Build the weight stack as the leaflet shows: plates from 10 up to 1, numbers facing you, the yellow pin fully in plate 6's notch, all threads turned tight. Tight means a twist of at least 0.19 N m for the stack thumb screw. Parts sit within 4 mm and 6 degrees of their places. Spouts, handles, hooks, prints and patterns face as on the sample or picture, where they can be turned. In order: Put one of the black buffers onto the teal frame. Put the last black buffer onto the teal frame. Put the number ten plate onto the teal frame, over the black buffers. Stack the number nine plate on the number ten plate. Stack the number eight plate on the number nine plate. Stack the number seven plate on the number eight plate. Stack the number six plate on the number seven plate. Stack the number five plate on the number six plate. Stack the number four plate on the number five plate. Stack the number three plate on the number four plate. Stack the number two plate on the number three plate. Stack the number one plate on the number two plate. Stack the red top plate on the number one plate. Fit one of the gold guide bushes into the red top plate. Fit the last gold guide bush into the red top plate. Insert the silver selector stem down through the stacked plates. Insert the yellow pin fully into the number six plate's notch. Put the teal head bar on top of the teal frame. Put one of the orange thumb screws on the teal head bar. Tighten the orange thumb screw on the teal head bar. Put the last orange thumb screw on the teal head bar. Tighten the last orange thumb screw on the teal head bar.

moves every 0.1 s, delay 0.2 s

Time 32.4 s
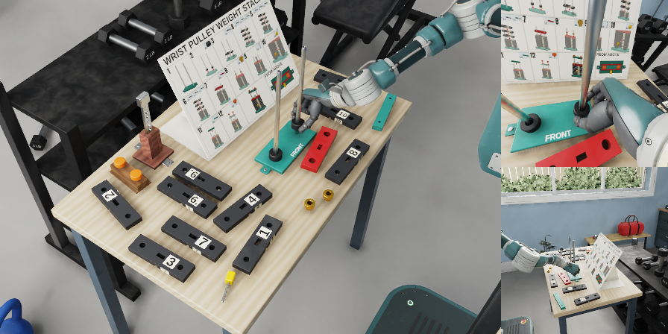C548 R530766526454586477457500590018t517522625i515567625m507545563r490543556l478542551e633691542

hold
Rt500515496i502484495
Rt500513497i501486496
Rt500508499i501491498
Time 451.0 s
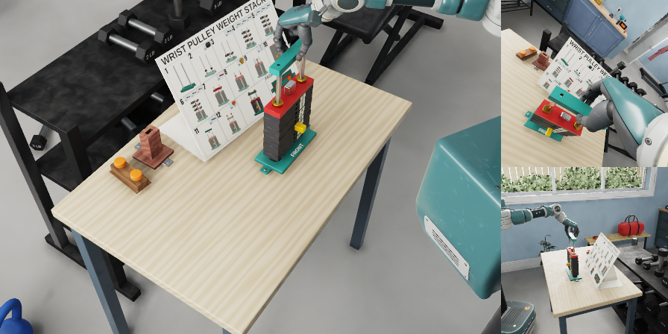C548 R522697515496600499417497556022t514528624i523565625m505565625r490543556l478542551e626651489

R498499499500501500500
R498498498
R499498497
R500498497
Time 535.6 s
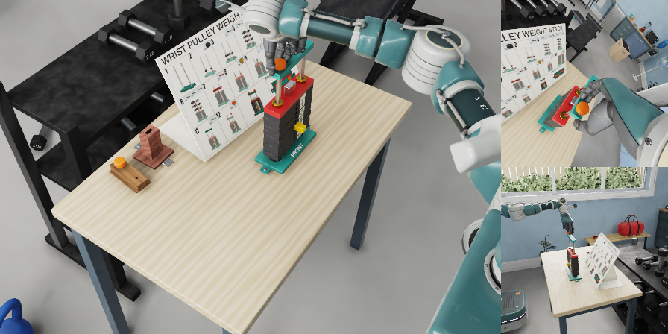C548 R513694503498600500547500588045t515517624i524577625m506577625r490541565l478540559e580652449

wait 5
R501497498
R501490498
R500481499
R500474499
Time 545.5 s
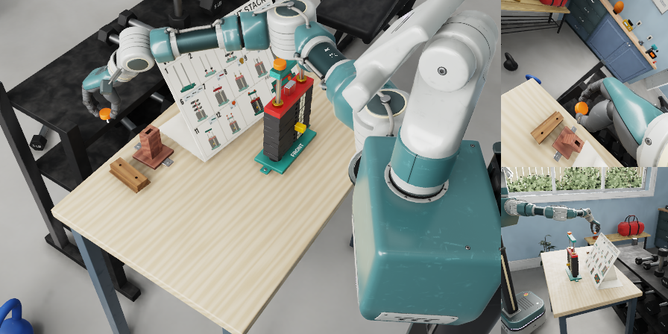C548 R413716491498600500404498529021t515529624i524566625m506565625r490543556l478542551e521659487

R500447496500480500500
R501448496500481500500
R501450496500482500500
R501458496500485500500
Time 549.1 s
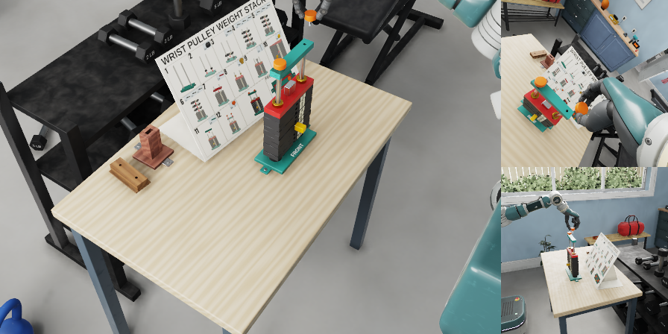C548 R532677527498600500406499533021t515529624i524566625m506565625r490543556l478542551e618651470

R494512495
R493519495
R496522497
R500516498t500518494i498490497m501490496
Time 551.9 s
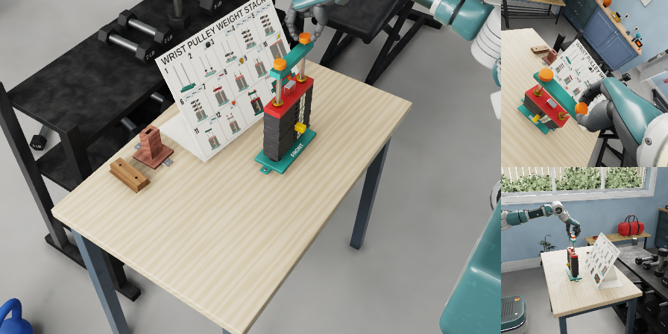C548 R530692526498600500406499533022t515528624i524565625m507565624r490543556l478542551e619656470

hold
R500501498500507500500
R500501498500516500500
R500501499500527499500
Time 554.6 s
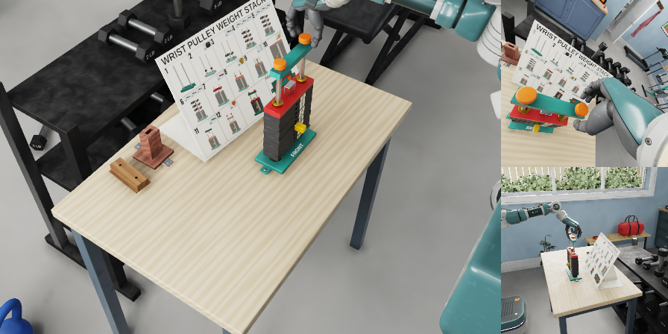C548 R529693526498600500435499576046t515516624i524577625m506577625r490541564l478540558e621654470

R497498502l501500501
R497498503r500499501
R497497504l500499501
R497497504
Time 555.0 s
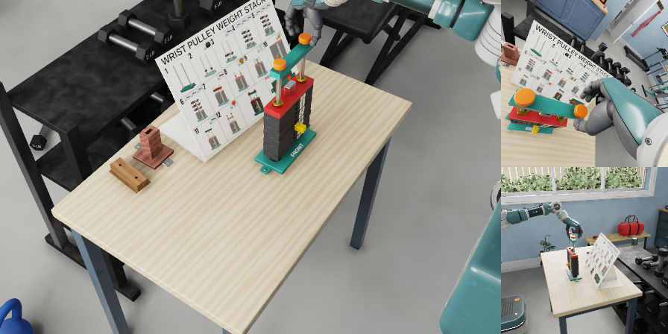C548 R528692527498600500435499576046t515516624i524577625m506577625r490541566l479540559e619654470

R498497503
hold
Rt500506500
Rt500507500l501500500
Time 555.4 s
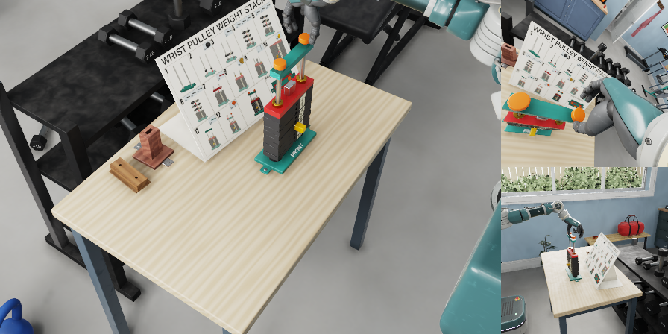C548 R527692529498600500435499576051t515512624i524577625m506577625r490540566l478539560e617654470

R499498498t500508500
R496498497t500509499
R493498496t500510499
R491498496
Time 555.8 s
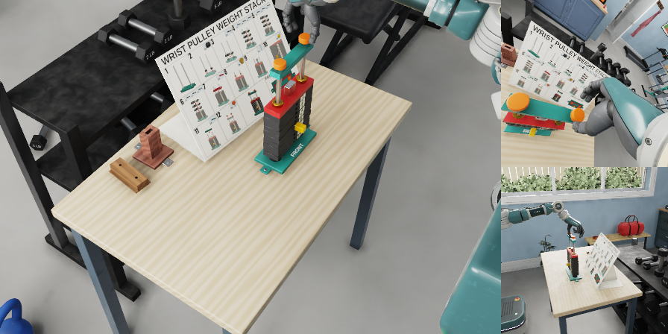C548 R527692529498600500435499576051t515512625i524577625m506577625r490540566l479539560e617654470

R490498497t502512499
R490498500t503513499
R491499503t501515499
R493499505t499514498
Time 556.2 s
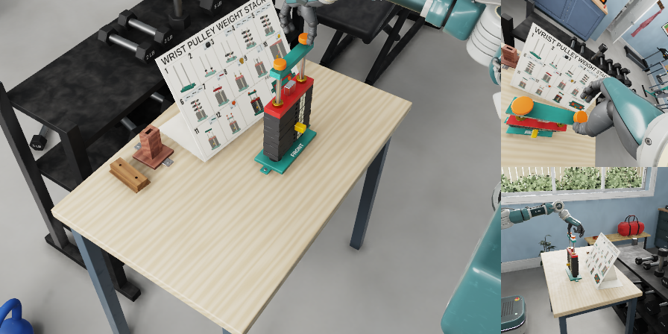C548 R524692528498600500435499576051t516511625i524577625m506577625r490540566l479539560e614654471

R496499506t496511498
R498498506t496504499
R498498506t495500500
R499499506t497496501
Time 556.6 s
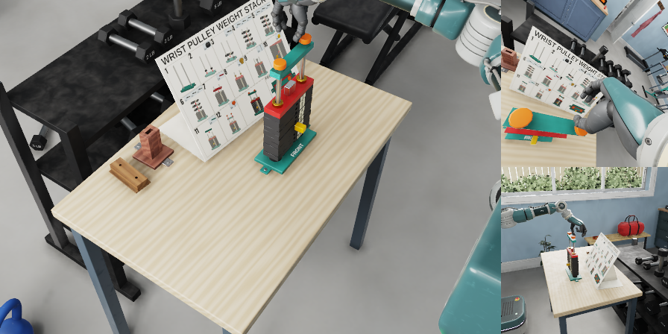C548 R521692531498600500435499576036t517526623i524577625m506577625r490540566l479539560e610654471

R500499507t499493501
R503499506t501492501
R505499505
R508500504t500495501
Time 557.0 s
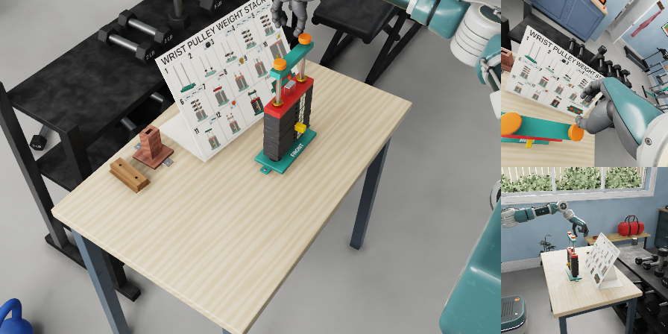C548 R521692534498600500435499576042t515521624i524577625m506577625r490540566l479539560e607654471

R509500503t499495501
R510500501t499494500
R510500498t499494500
R509499495t499493500
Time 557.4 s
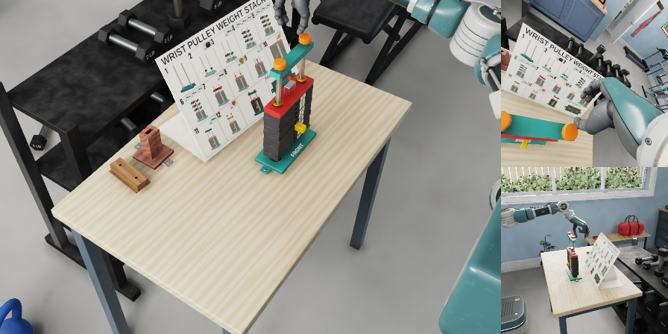C548 R523692536498600500435499576043t516520624i524577625m506577625r490540566l479539560e609654471

R509499493
R507499491
R506499491
R503499491
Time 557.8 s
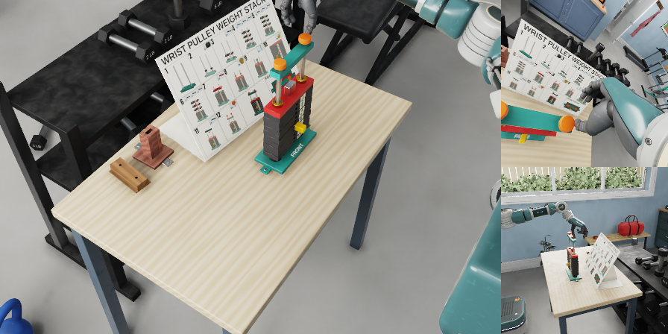C548 R527692535498600500435499576047t514515624i524577625m506577625r490540566l479539560e614655471

R502499490t502500500
R501499490
R499499490t503502500
R496499490
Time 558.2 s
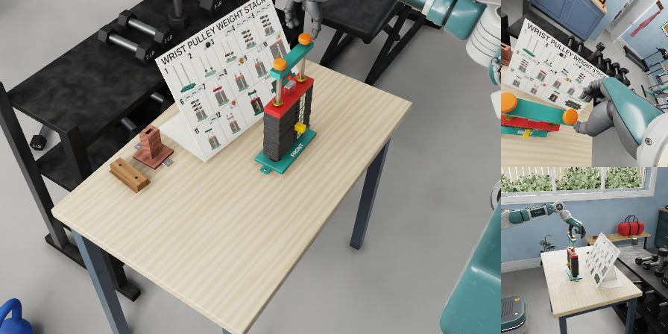C548 R529692532498600500435499576049t514513624i524577625m506577625r490540566l479539560e617655470

R495499491t503503501e498497501
R493499492t504504501
R492499494t504505500
R491500496t504507500
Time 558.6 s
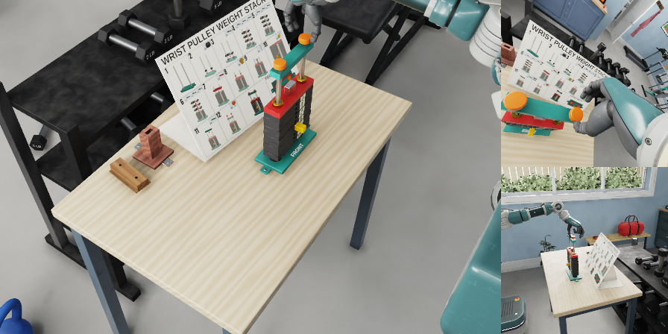C548 R528692529498600500435499576050t514512625i524577625m506577625r490540566l479539560e617654470

R491500499
R491499501t501509499
R493499503t499509499
R494499505t497508499
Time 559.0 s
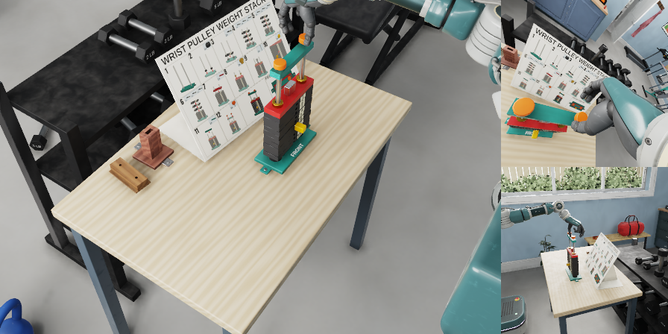C548 R523692528498600500435499576049t519514625i524577625m506577625r490540566l479539560e613654471

R496499506t496506499
R497499507t495504499
R498499507
R501499508t494500500
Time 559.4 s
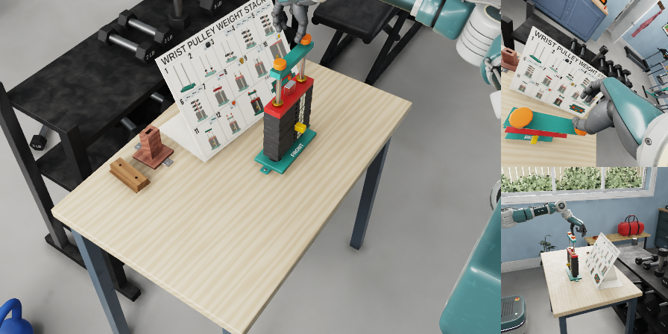C548 R520692530498600500435499576042t519520624i524577625m506577625r490540566l479539560e609654471

R503499507
R504499506t496496500
R505500505t497495500
R507500504t498494500
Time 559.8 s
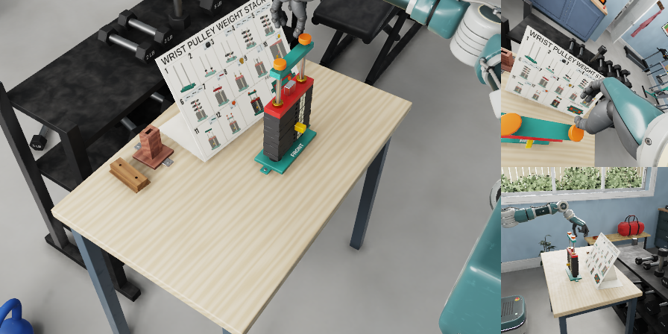C548 R521692534498600500435499576040t515522624i524577625m506577625r490540566l479539560e608654471

R508500502t499495501
R509499500t500495501
R509499498t501495501
R509499496
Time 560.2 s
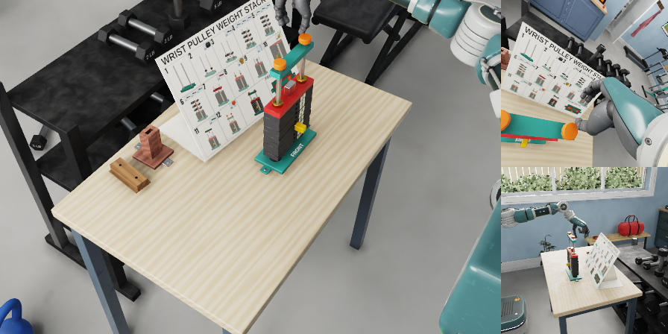C548 R524692536498600500435499576044t512518624i524577625m506577625r490540566l479539560e609654471

R508499494t502496500
R507499492t502497500
R506499492
R504499491t502499500
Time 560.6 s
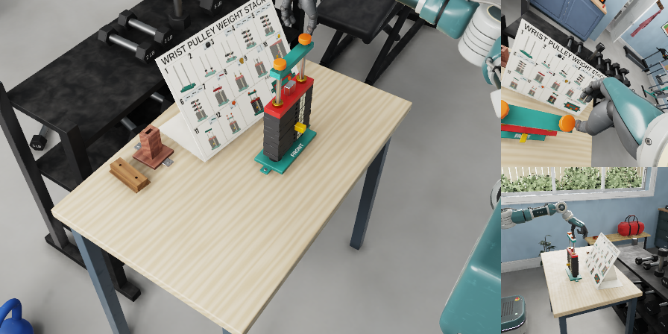C548 R527692535498600500435499576047t513515624i524577625m506577625r490540566l479539560e614655471

R502499490t503500500
R501499489
R499499489
R496499490t504501500
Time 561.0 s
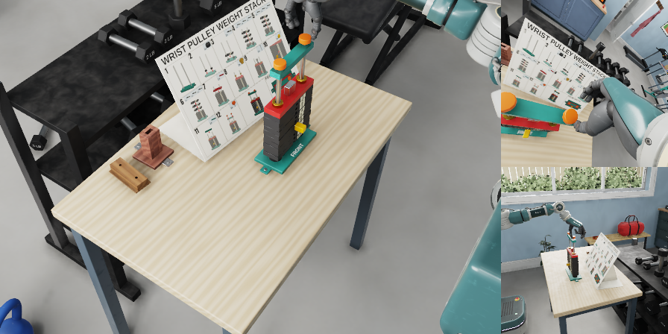C548 R529692532498600500435499576048t513514624i524577625m506577625r490540566l479539560e617655470

R495499492t504502500
R496499494
Rt504504500
Rt503506500
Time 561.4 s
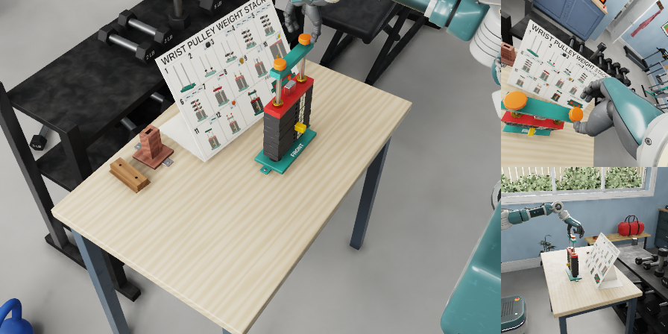C548 R528692529498600500435499576050t514512624i524577625m506577625r490540566l479539560e617655470

hold
Rt502507500
R499499499t502508500
R496499497t502508500
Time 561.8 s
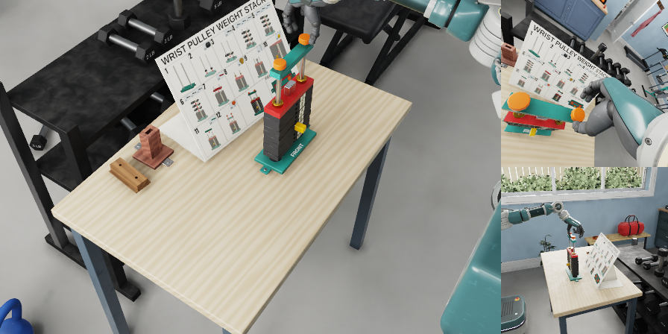C548 R528692529498600500435499576050t516513624i524577625m506577625r490540566l479539560e617655470

R493498496t502509500
R491499497
R490499499t501510499
R491499502t499510499
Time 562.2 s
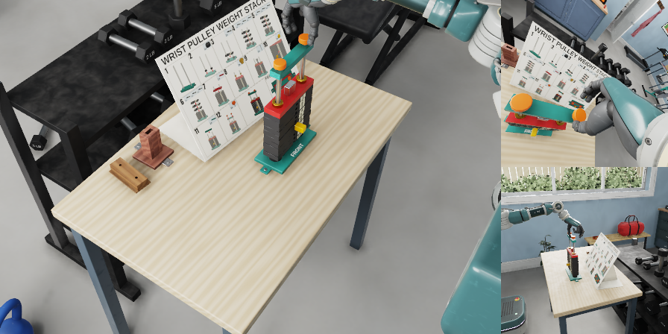C548 R525692527498600500435499576049t518513625i524577625m506577625r490540566l479539560e615655470

R493499504t498510499e490497501
R495499505t496507499
R497498506
R498499506t495501499
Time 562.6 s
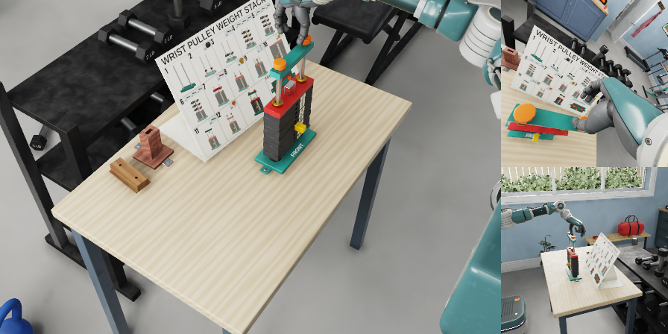C548 R521692529498600500435499576041t519521624i524577625m506577625r490540566l479539560e611654471

R498499507t494499499
R500499508t494497500
R502499507t495495500
R504499506t497494501
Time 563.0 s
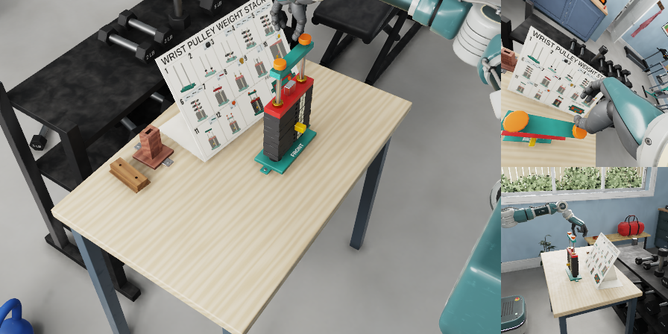C548 R520692532498600500435499576039t516523623i524577625m506577625r490540566l479539560e608654471

R505499505t498494501
R507500504t499493501
R509500502t499494500
R510500500t500494500
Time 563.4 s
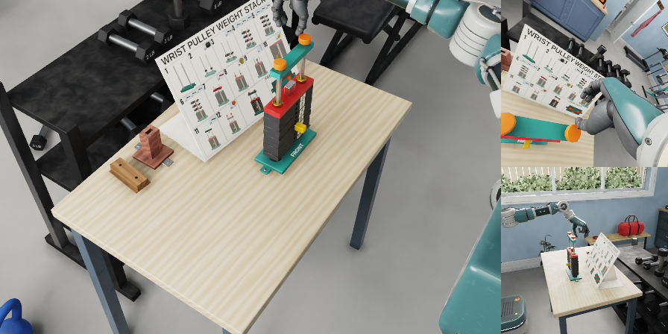C548 R522692535498600500435499576043t513520624i524577625m506577625r490540566l479539560e608654471

R510499497t500493500
R509499495
R508499494t502494501
R506499493
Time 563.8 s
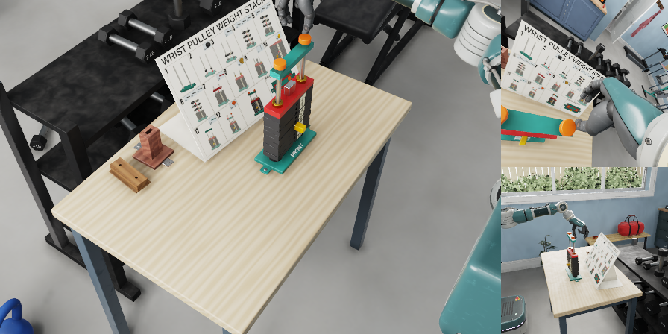C548 R526692536498600500435499576046t512516624i524577625m506577625r490540566l479539560e612655471

R505499492t503499500
R504499490
R502498490t503501500
R500498490t503502500
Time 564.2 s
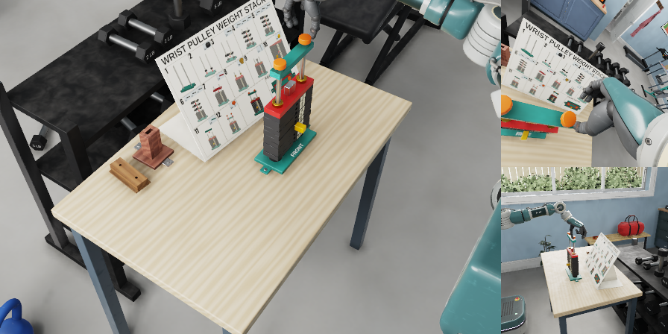C548 R528692534498600500435499576050t513513624i524577625m506577625r490540566l479539560e616655470

R498499490
R497499490t503503500
R495499491t503504500
R493499492t504504500
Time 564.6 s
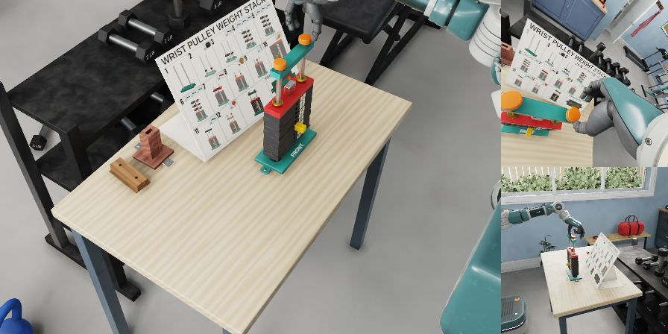C548 R528692530498600500435499576050t514513624i524577625m506577625r490540566l479539560e617655470

R492499494t504505500
R491499496t503506500
R491499499t502507500
R491499501t501508500
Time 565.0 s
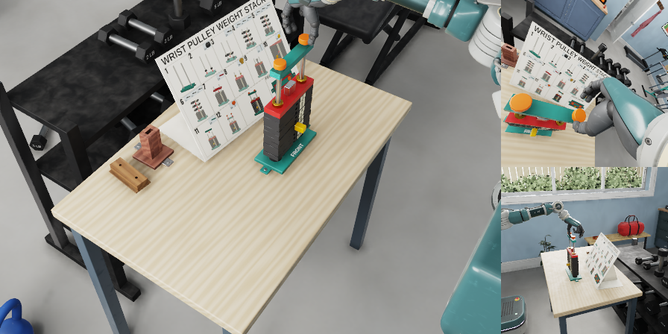C548 R525692528498600500435499576050t517512625i524577625m506577625r490540566l479539560e615655470

R493499503t499508500
R494499505t497508499
R496499506
R497499507t495504499
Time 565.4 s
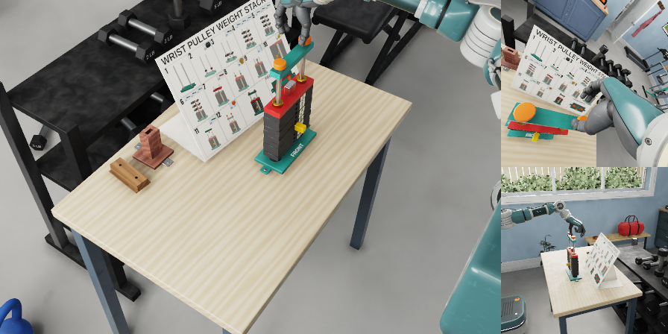C548 R522692528498600500435499576046t519517625i524577625m506577625r490540566l479539560e611655471

R498499507
R500499508t494500500
R503499508t494498500
R505499507t495497500
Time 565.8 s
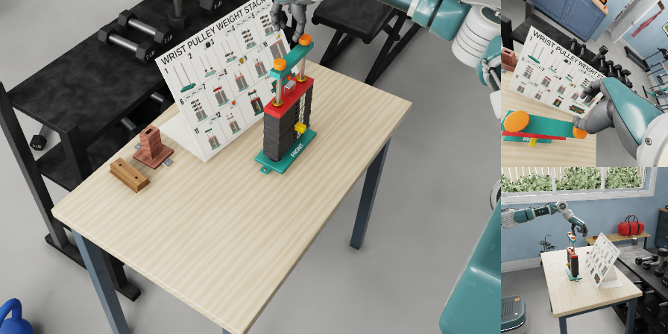C548 R520692532498600500435499576041t518522624i524577625m506577625r490540566l479539560e608655471

R506499506t496495500
R507500504t498494501e500497501
R508500502t499494501
R509499499t500495501
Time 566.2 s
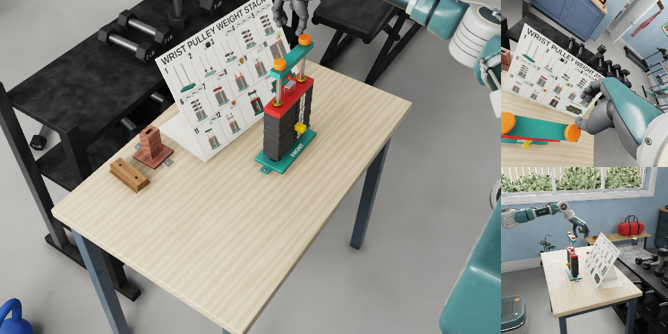C548 R522692536498600500435499576042t512520624i524577625m506577625r490540566l479539560e608654471

R509499497t501495500
R509499495t502496500
R508499494t503496500
R507499493
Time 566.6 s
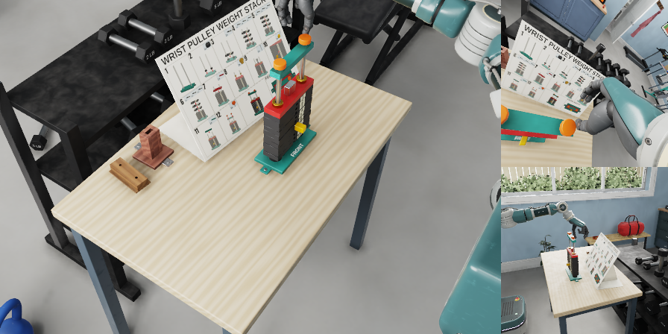C548 R526692536498600500435499576046t512516624i524577625m506577625r490540566l479539560e612654471

R506499492t503498500
R504499490t503499500
R502499490
R500500489t503500500
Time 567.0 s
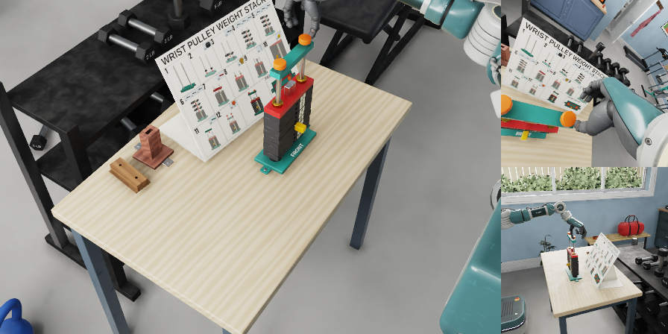C548 R528692534498600500435499576048t513514624i524577625m506577625r490540566l479539560e616654470

R498500489t503501500
R496499490t504502500
R496499492
Rt504503500
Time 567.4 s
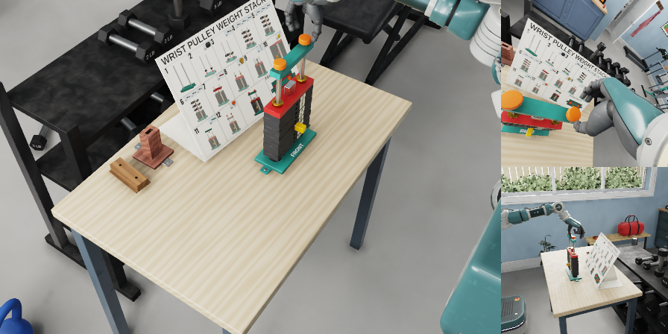C548 R528693530498600500435499576049t514513624i524577625m506577625r490540566l479539560e617655470

R498499497t504505500
hold
Rt502506500
Rt502507500
